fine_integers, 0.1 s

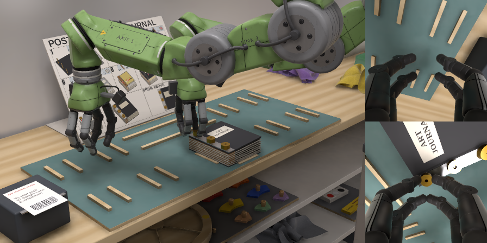R 452 60 69, 0 0 -100, -90 43 0, 15, tips 18 -15 146, 18 17 146, -18 7 143, -18 -6 144. L 481 330 109, 0 0 -100, -32 95 0, 32, tips 18 24 147, 18 -24 146, -18 -24 147, -18 24 146. Base. Camera -496 939 626, 69 -62 -38, -67 -74 -2
45189,5993,6858,16807,-26521,-2,1537,1848,-1463,14643,1842,1674,14642,-1842,688,14328,-1842,-614,14351,48141,32979,10937,-5131,30958,-30,3247,1850,2406,14669,1842,-2441,14616,-1842,-2381,14670,-1842,2384,14641,0,0,0

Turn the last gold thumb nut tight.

45954,5451,6895,9759,-29832,-1,51,1848,-663,14343,1842,262,14142,-1842,329,14213,-1842,-314,14151,48130,32976,10944,-5152,30949,-32,3247,1849,2328,14664,1842,-2502,14699,-1842,-2347,14679,-1842,2314,14632,3,-14,-3
